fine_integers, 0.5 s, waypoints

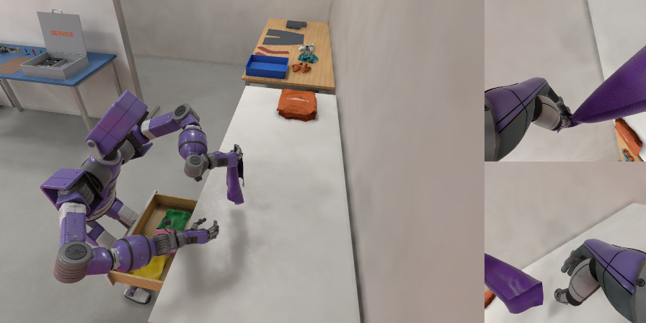R 555 -58 974, 9 94 -32, 100 -9 1, 35, tips 15 24 124, 21 72 125, 4 74 125, -13 75 122. L 601 178 1185, 3 98 -17, -100 3 0, 0, tips 12 -44 124, 22 -49 125, 8 -55 128, -12 -47 122. Base. Camera 869 -733 1956, -19 73 -66, 96 27 2
55544,-5839,97382,-15198,-13898,-11044,3452,1548,2370,12391,2101,7205,12513,431,7439,12500,-1252,7479,12151,60061,17758,118461,-13146,13514,11049,0,1194,-4402,12417,2186,-4943,12535,774,-5521,12830,-1246,-4705,12191,0,0,0

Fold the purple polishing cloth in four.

53762,-2495,97195,-16480,-12722,-12146,4008,1540,1956,12409,2111,7465,12520,429,7374,12503,-1254,7461,12147,60280,17638,118310,-13786,13078,11620,0,1960,-8004,10382,1825,-2698,11359,474,-3885,11956,-1246,-4726,12190,-4,-19,-2
